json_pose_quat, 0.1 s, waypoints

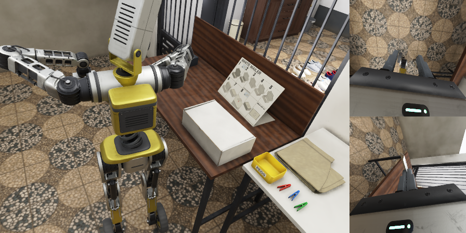R 465 -117 1030, 93 1 -37, 37 0 93, 0. L 342 152 1022, 18 0 -98, 1 -100 0, 50. Base. Camera -845 181 1824, 69 -33 -64, -37 -93 8
{"right": {"position": [0.465, -0.117, 1.030], "rotation": [0.395, 0.584, 0.587, 0.398], "gripper": 0.000}, "left": {"position": [0.342, 0.152, 1.022], "rotation": [0.001, 0.996, 0.006, 0.089], "gripper": 0.050}, "base": [0.000, 0.000, 0.000]}

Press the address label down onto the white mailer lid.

{"right": {"position": [0.466, -0.118, 1.030], "rotation": [0.395, 0.587, 0.584, 0.398]}, "left": {"position": [0.344, 0.151, 1.022], "rotation": [0.001, 0.996, 0.001, 0.088]}, "base": [-0.031, 0.000, 0.000]}
